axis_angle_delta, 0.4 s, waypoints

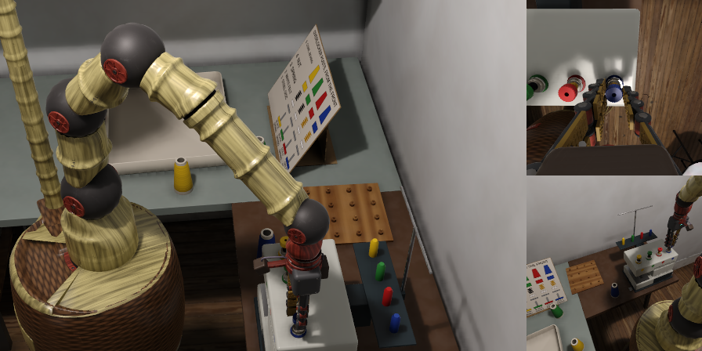R 317 -406 273, 0 1 -100, -32 -95 -1, 24. Base. Camera -168 -1185 1521, 33 65 -69, 89 -46 0

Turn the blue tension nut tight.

position: 0.0 -0.1 0.0; rotation: -0.01 0.01 -1.00 53.7; gripper: 2.1
base: 0.0 0.0 0.0
